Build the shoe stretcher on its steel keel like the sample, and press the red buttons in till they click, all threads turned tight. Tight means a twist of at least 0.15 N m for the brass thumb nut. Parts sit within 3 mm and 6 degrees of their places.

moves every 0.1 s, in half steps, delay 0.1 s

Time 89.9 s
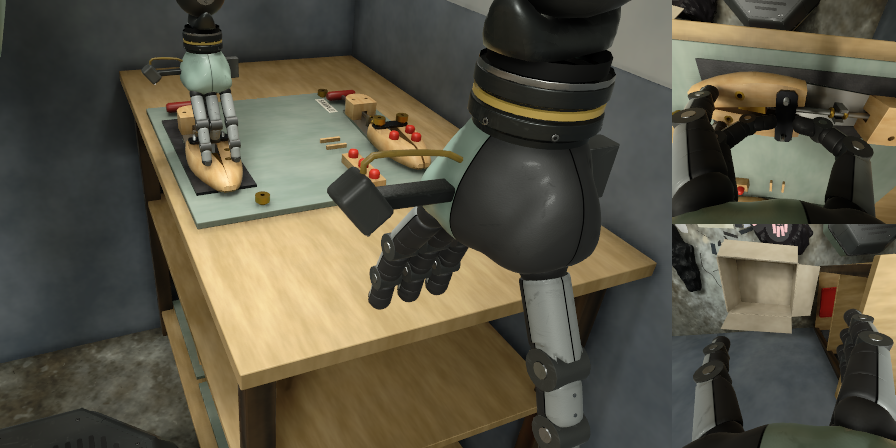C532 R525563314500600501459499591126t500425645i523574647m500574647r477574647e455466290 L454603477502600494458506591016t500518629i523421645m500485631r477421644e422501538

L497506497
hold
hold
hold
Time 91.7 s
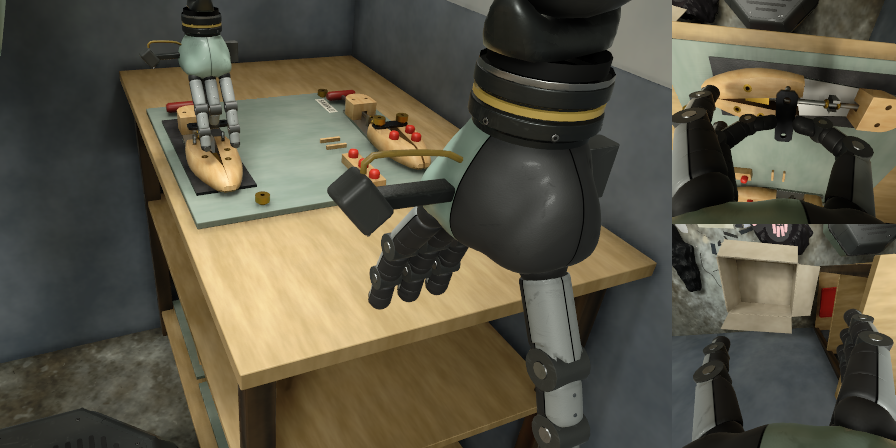C532 R524563314500600501459499591126t500425645i523574647m500574647r477574647e455466290 L454597477502600494459506591016t500518629i523422645m500485631r477422645e421496537

L499510496
L497506497
L497504497
L497506497
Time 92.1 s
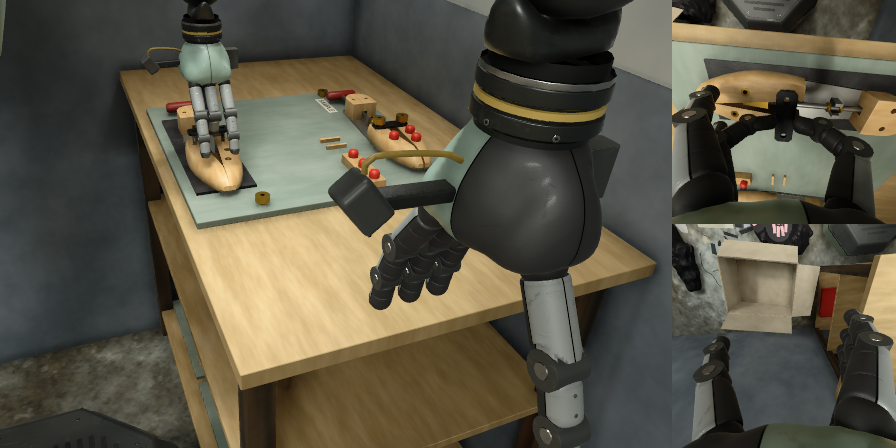C532 R525563314500600501459499591126t500425645i523574647m500574647r477574647e455466290 L454600477501600495459505591016t500518629i523422645m500485631r477422645e423497537

L499510496
hold
hold
hold
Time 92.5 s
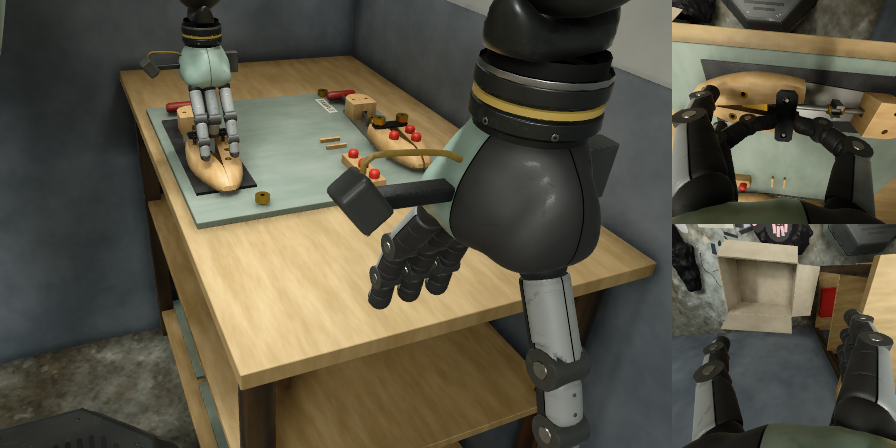C532 R525563314500600501459499591126t500425645i523574647m500574647r477574647e455466290 L454601477501600495459505591016t500518629i523422645m500485631r477422645e423498537

L498510494
L498518494
L498518494
L499512496
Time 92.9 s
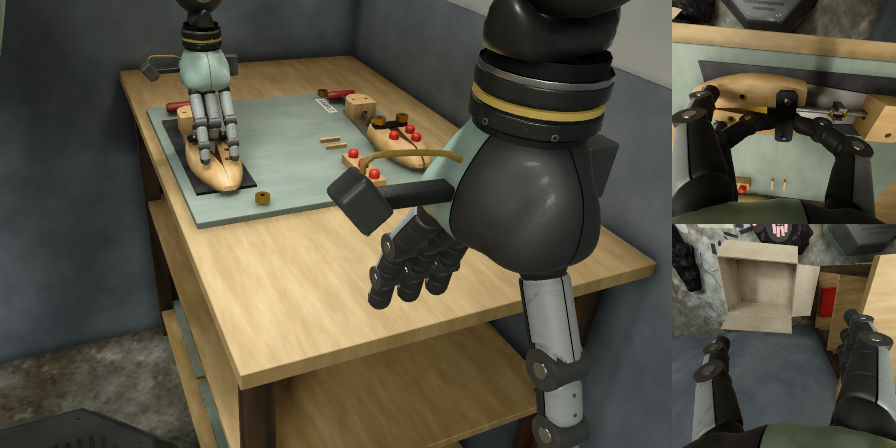C532 R524563314500600501459499591126t500425645i523574647m500574647r477574647e455466290 L454603477501600495459505591016t500518630i523422645m500485631r477422645e423499537

L499508496
L499506496503498500500
hold
hold
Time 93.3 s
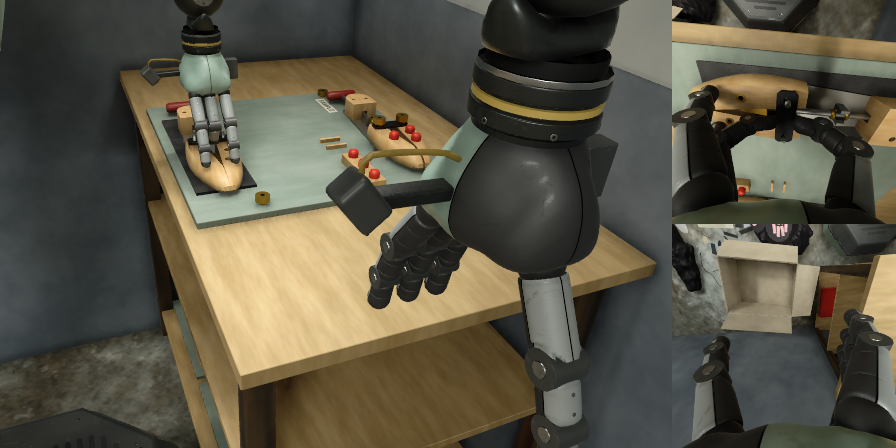C532 R524563314500600501459500591126t500425645i523574647m500574647r477574647e455466290 L454604477502600495459506591016t500519629i523422645m500485631r477421644e423500537

L496504495
L495500497
L497500497
hold
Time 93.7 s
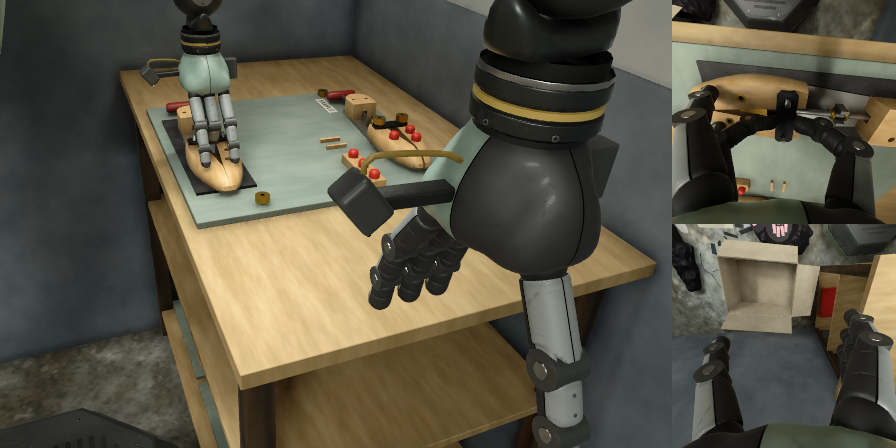C532 R525563314500600501459499591126t500425645i523574647m500574647r477574647e455466290 L454604477502600495458506591016t500519630i523422645m500486631r477421644e423500537

L502502499
hold
L500502497
L497502497
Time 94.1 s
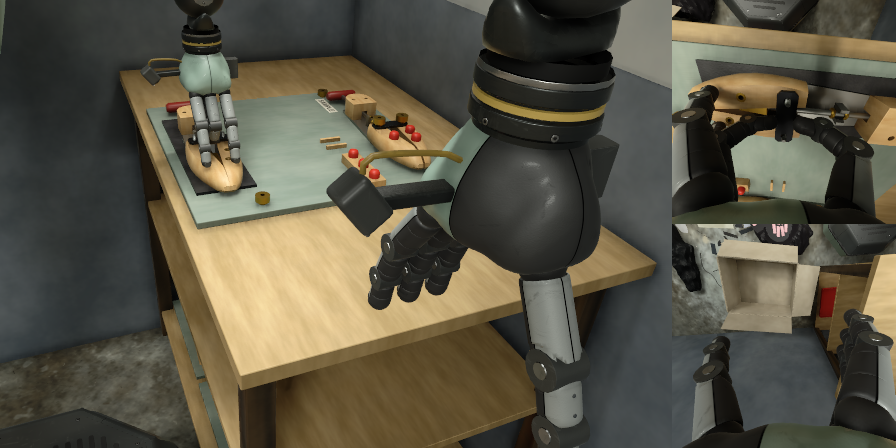C532 R524563314500600501459499591126t500425645i523574647m500574647r477574647e455466290 L454603477502600495459505591016t500519630i523422645m500486631r477421644e423500537

L497504497
L497508497
hold
hold
L499502496
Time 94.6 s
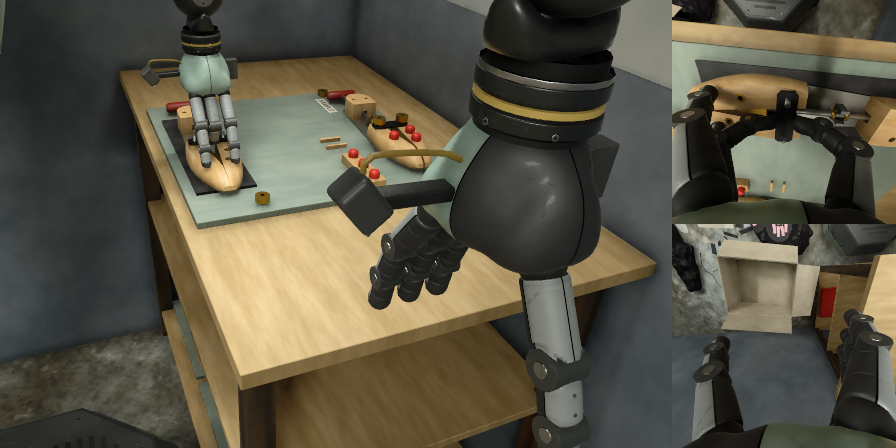C532 R524563314500600501459499591126t500425645i523574647m500574647r477574647e455466290 L454604477502600495458506591016t500519630i523421644m500486631r477420644e423501537

L500500494
L499500496
L497500497
L497502500
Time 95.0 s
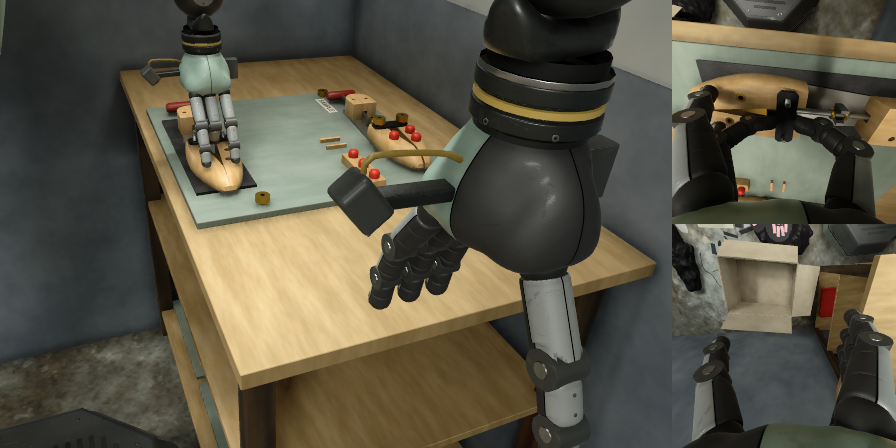C532 R525563314500600501459499591126t500425645i523574647m500574647r477574647e455466290 L454604477502600495458506591016t500519630i523421644m500486631r477420644e423500537

L496502501
L494502500
L495502497
L496502493
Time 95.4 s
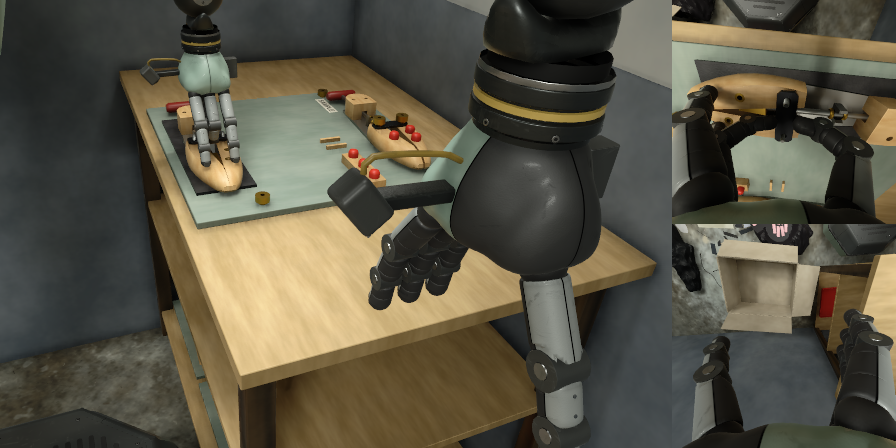C532 R525563314500600501459499591126t500425645i523574647m500574647r477574647e455466290 L453603477502600495458505591016t500519630i523421644m500485631r477420644e423500537

L498502491
L498502494
L500502497
L503502497
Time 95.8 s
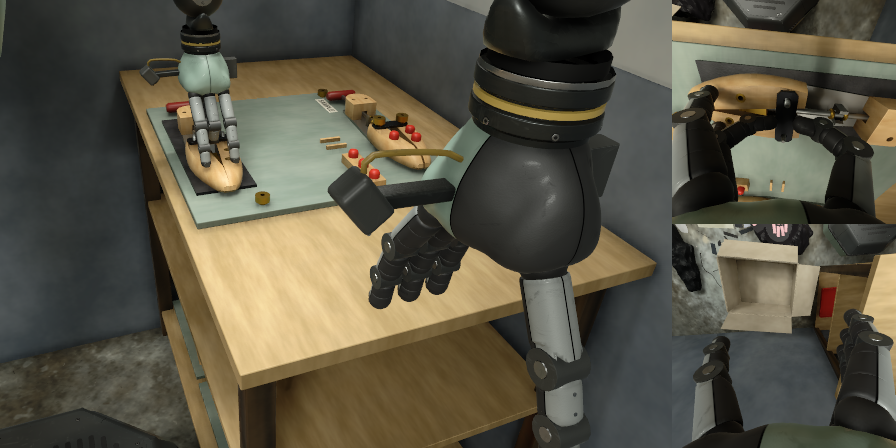C532 R525563314500600501459500591126t500425645i523574647m500574647r477574647e455466290 L453603477502600495458505591016t500519630i523421644m500485631r477420644e423500537

hold
L502502499
L500502500
L499502498
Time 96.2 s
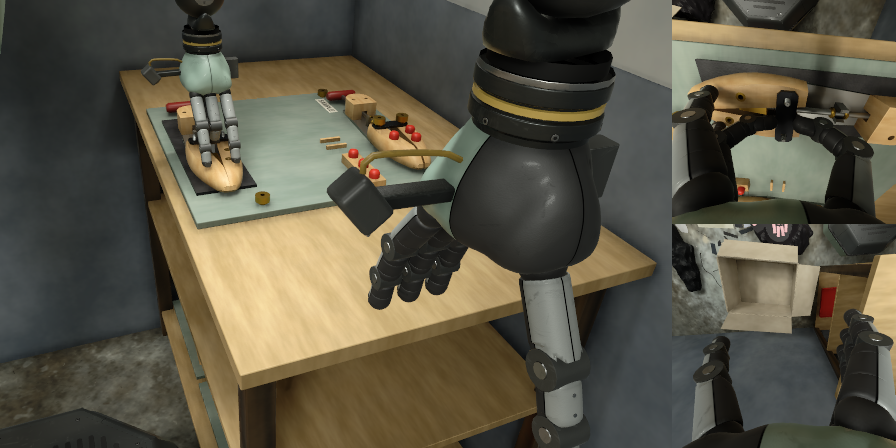C532 R524563314500600501459499591126t500425645i523574647m500574647r477574647e455466290 L454603477502600495459505591016t500519630i523421644m500485631r477421644e423500537

L496502495
L496506495
hold
L497506497
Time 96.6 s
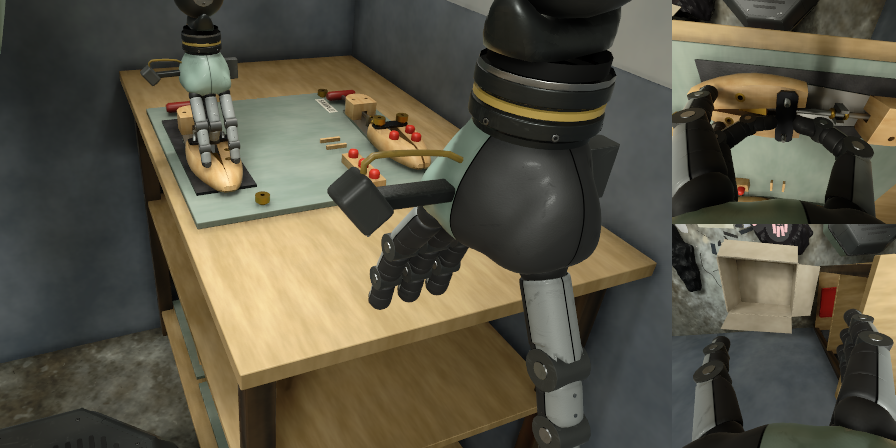C532 R525563314500600501459499591126t500425645i523574647m500574647r477574647e455466290 L454604477502600495458505591016t500519630i523421644m500485631r477420644e423501537

hold
hold
L497496497
L497486497
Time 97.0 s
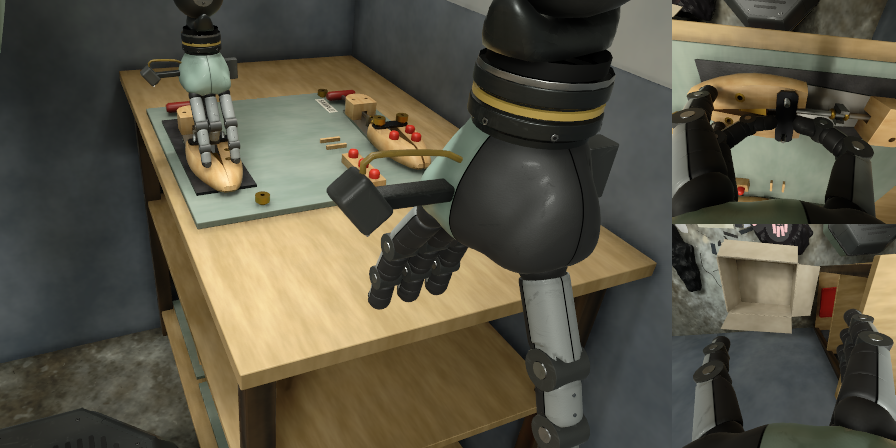C532 R524563314500600501459499591126t500425645i523574647m500574647r477574647e455466290 L454604477502600495458506591016t500519630i523421644m500485631r477420644e422501537

L499478496t500495497m500506497
L499476496
L499476496e491482502
L499480496
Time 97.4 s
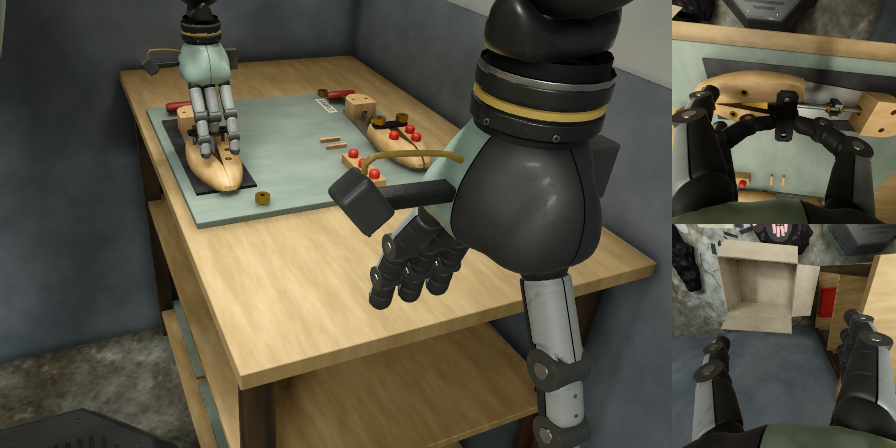C532 R525563314500600501459499591126t500425645i523574647m500574647r477574647e455466290 L454599477502600496458505591016t500519630i523422645m500485631r477422645e422498537

L500488494
hold
hold
hold
L497508497495502497500
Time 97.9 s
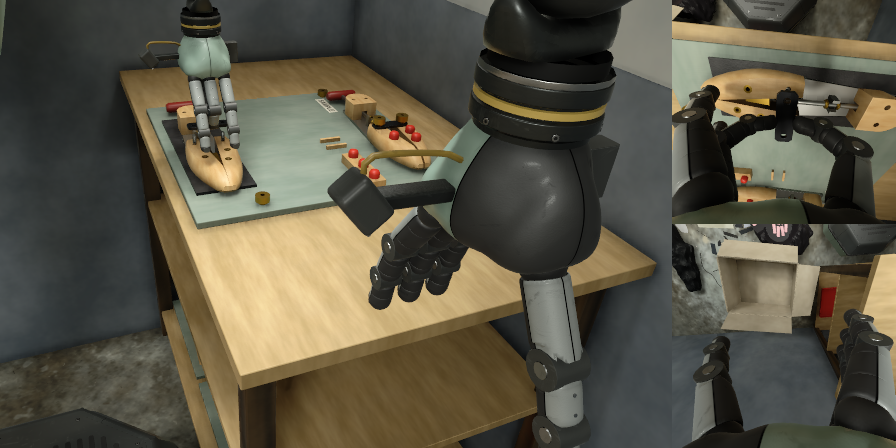C532 R525563314500600501459499591126t500425645i523574647m500574647r477574647e455466290 L454597477502600496458505591016t500519630i523422645m500485631r477422645e422495537

L495512497488502495500
L495512497490500495500
L497508497
L499506496
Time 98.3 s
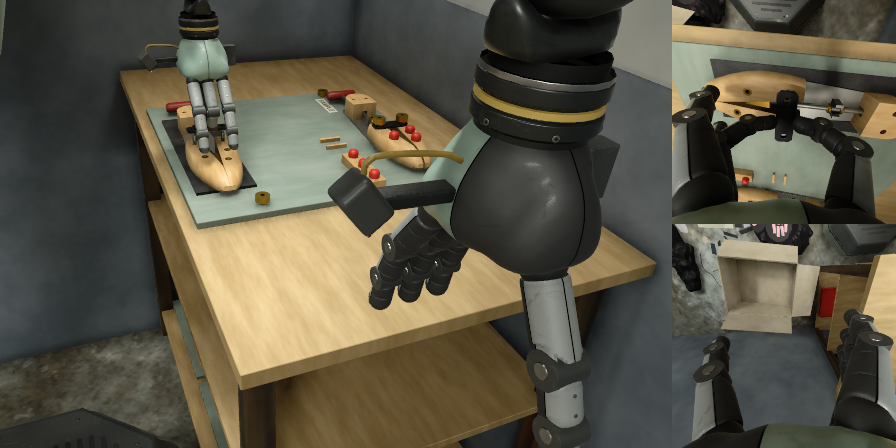C532 R524563314500600501459499591126t500425645i523574647m500574647r477574647e455466290 L453599477504599490459511591016t500519630i523422645m500485631r477422645e418498540

L500506494
L499508496
L497510497
hold
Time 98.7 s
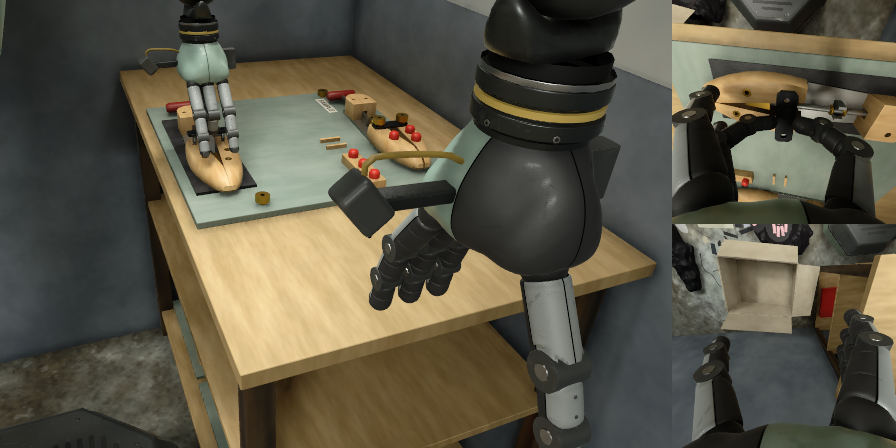C532 R525563314500600501459499591126t500425645i523574647m500574647r477574647e455466290 L454600477505599490459511591016t500519629i523422645m500485631r477422645e418499540

hold
hold
hold
L499508496
L500514494
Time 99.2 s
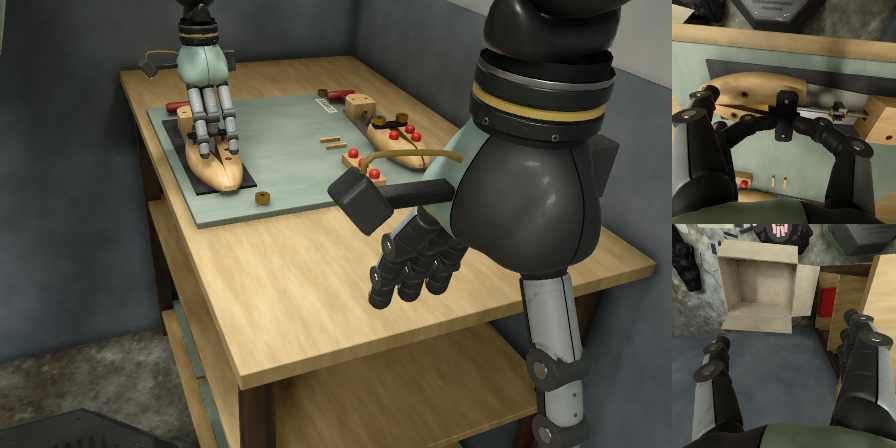C532 R525563314500600501459499591126t500425645i523574647m500574647r477574647e455466290 L453601477505599490459511591016t500519629i523422645m500485631r477422645e418500540

L499514496
L499512496
hold
hold
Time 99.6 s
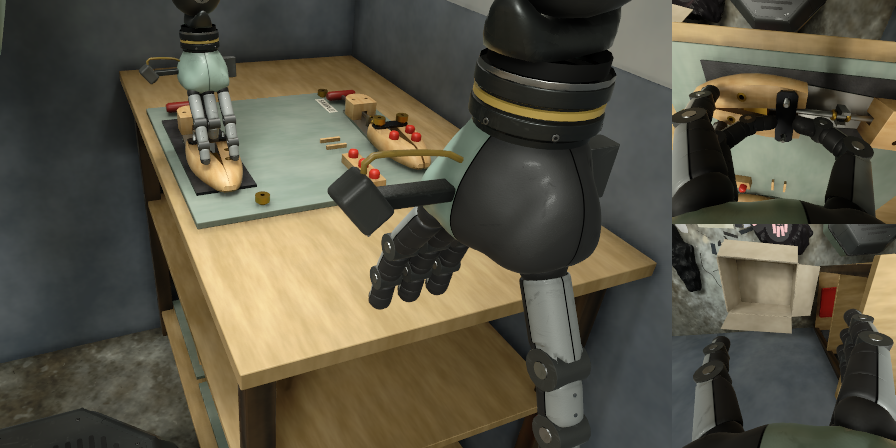C532 R525563314500600501459499591126t500425645i523574647m500574647r477574647e455466290 L454604477505599490459511591016t500519629i523422645m500485631r477422645e419501540

hold
Lt500498499m500503499
L499498496t500499500m500501500
Lt500501500m500499500
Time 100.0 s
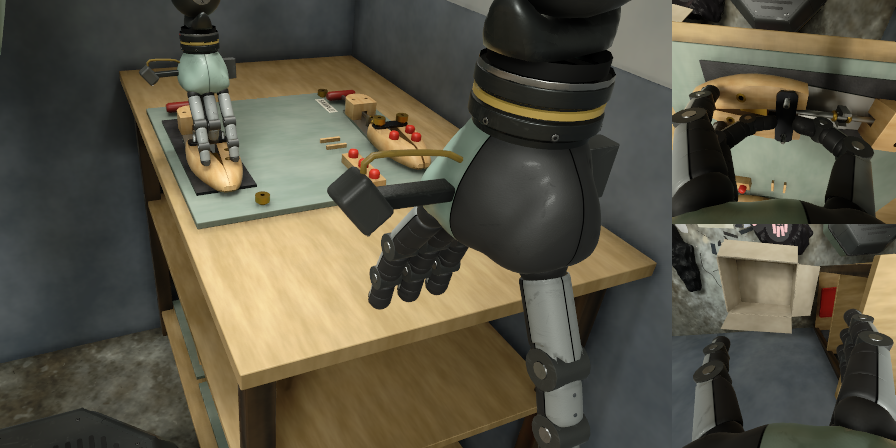C532 R524563314500600501459499591126t500425645i523574647m500574647r477574647e455466290 L454604477505599490459511591016t500519629i523422645m500485631r477422645e419502540

hold
L499498496t500502500m500498500
L497494497t500504500i500489494m500495500r500489494
L497486497t500507500i500486492m500492500r500483491
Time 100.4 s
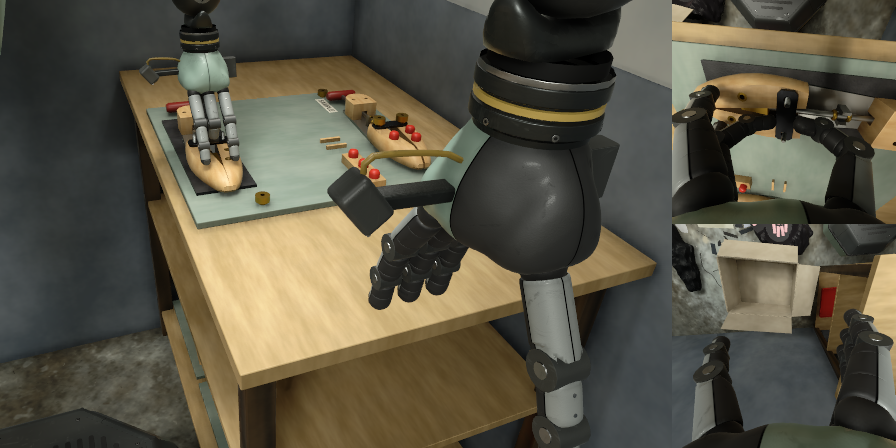C532 R525563314500600501459499591126t500425645i523574647m500574647r477574647e455466290 L454603477505599490459511591018t500520629i523422645m500484631r477422645e419501540

L497476497t500509500i500486492m500490500
L499462496i500488492r500488492
L500454497i500491493r500491493
L499460496t500502500i500492494r500493494
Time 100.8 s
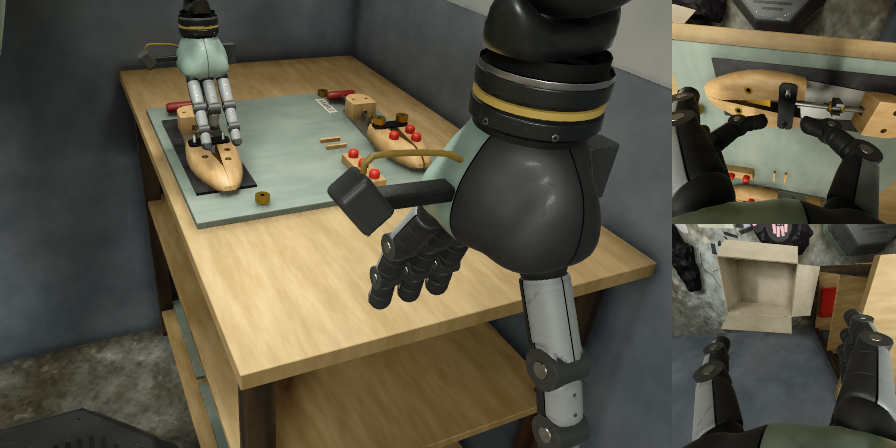C532 R525563314500600501459499591126t500425645i523574647m500574647r477574647e455466290 L454597477505599490459511591036t500528629i523405635m500474631r477403634e417498540

L499472496
Li500496497
L499496496r500497497
hold
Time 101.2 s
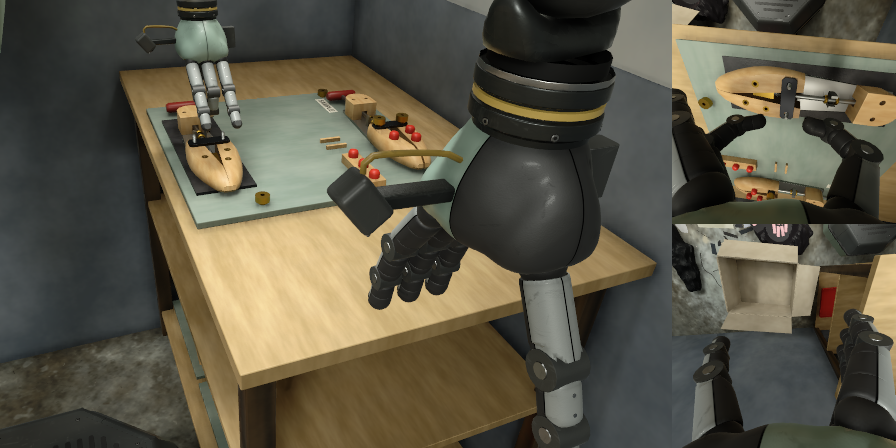C532 R525563314500600501459499591126t500425645i523574647m500574647r477574647e455466290 L453592477505599490459511591038t500529629i523398629m500473631r477400632e416494541

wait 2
Lt500505506m500494505
L499502496t500517514m500480514
Lt500531516m500464515
Lt500536511m500462509
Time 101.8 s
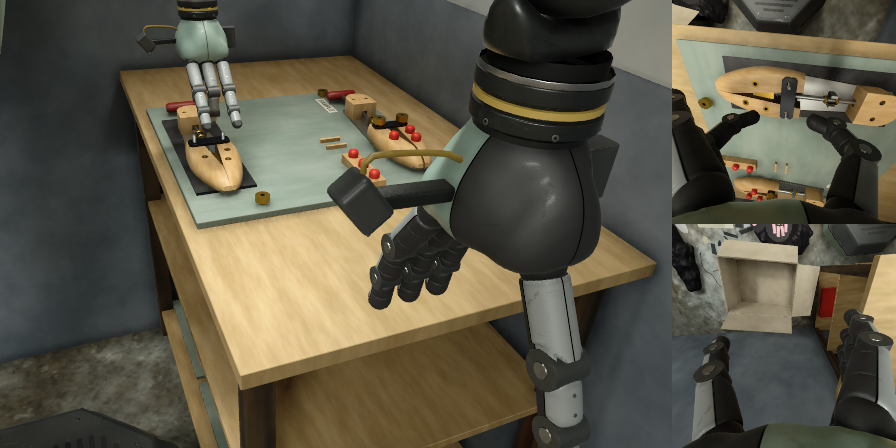C532 R524563314500600501459499591126t500425645i523574647m500574647r477574647e455466290 L454592477505599490459511591062t500539639i523398629m500459642r477400632e416494541

Lt500526504m500474502
Lt500518498
hold
hold
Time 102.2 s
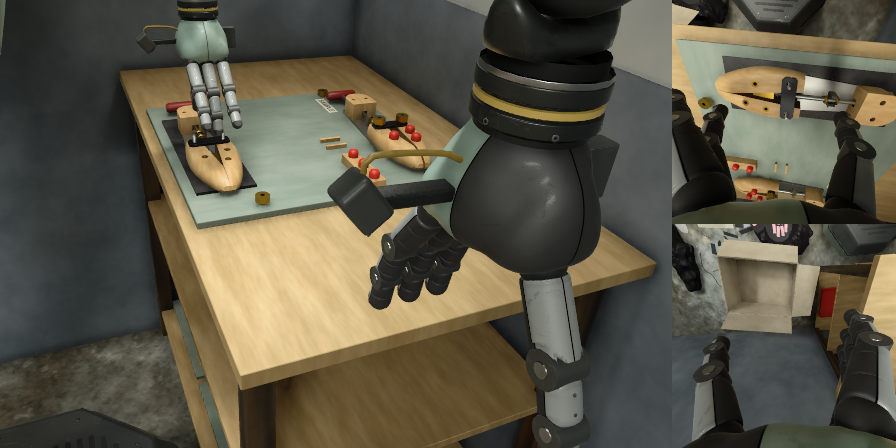C532 R525563314500600501459499591126t500425645i523574647m500574647r477574647e455466290 L454592477505599490459511591126t500572646i523398629m500426647r477400632e416494541

L502482499500496500500t500498500m500502500r500497498e487488503
L506468508501492502500t500494500m500505500
L520478536501474504500t500491500m500508500
L534498568501454504500t500489499m500509499
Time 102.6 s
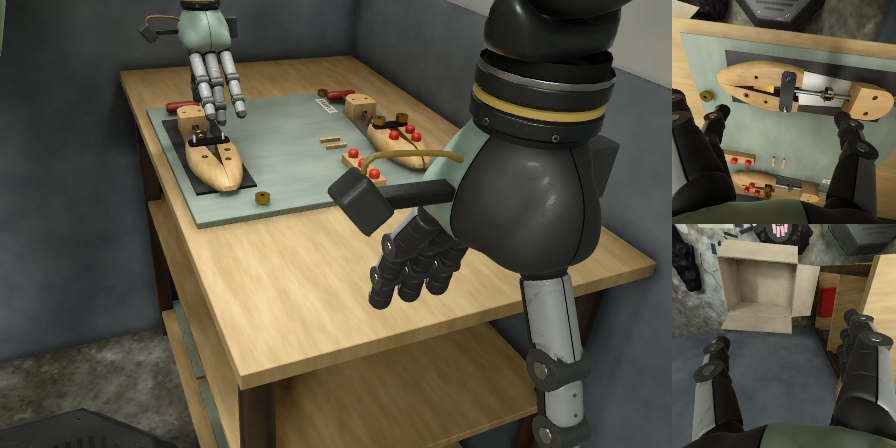C532 R525563314500600501459499591126t500425645i523574647m500574647r477574647e455466290 L455587479504599490455510589122t500569646i523398629m500430647r477398630e415491540

L546510592501442504500t500491499m500510499
L550512596502440506500t500493500m500510500
L552512598504438505500t500495500m500510500
L552512598504436505500t500495500m500511500e495512504
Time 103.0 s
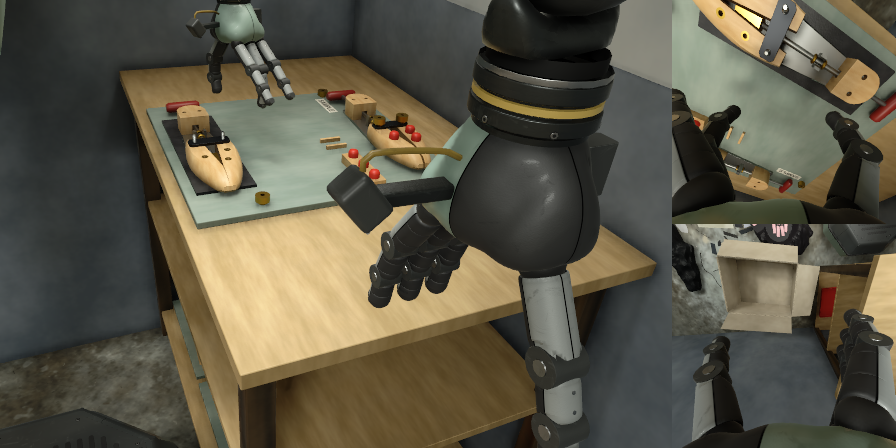C532 R524562314500600501459500591126t500425645i523574647m500574647r477574647e455466290 L465589499504600493421508561099t500559645i523398629m500443647r477398629e408493544

L552512598504434505500t500494500m500511500e503508500
L553512597504436502500t500493500m500511500
L552512598504436502500t500492500m500512500
L552512598504436502500t500492500m500512500
